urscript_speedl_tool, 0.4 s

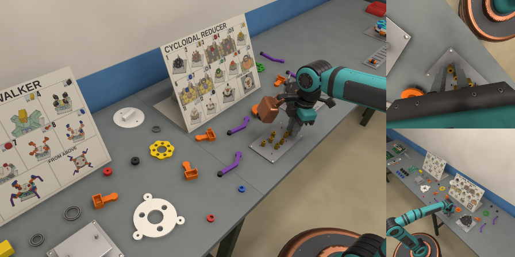R 397 713 765, 0 100 0, 19 0 -98, 22. Base. Camera 741, 5 69 72, 100 -7 0

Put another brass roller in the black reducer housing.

speedl(in_tool([-0.001, 0.000, 0.000, 0.00, 0.00, 0.00]), a=5)
rq_move(255)
set_base([0.000, 0.000, 0.000])
